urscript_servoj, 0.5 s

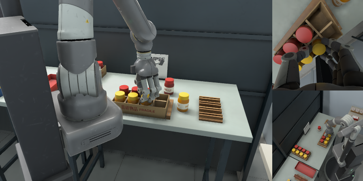R joints -64 12 -45 138 -2 40 96, 380 105 92, 0 -8 -100, -6 -99 8, 39, tips 0 -28 176, 30 20 176, 0 34 179, -30 20 176. Torso joints 765. Camera -133 -603 591, 48 74 -48, 83 -55 -1
servoj([-1.1233, 0.2163, -0.7880, 2.4156, -0.0403, 0.7022, 1.6800])
rq_move(190)
set_thumb([0.000, -0.028, 0.176])
set_index([0.030, 0.020, 0.176])
set_middle([0.000, 0.034, 0.179])
set_ring([-0.030, 0.020, 0.176])
set_torso([0.765])

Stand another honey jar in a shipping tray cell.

servoj([-1.1181, 0.2225, -0.7827, 2.4190, -0.0283, 0.6901, 1.6760])
rq_move(184)
set_thumb([0.000, -0.030, 0.176])
set_index([0.030, 0.022, 0.176])
set_middle([0.000, 0.037, 0.179])
set_ring([-0.030, 0.022, 0.176])
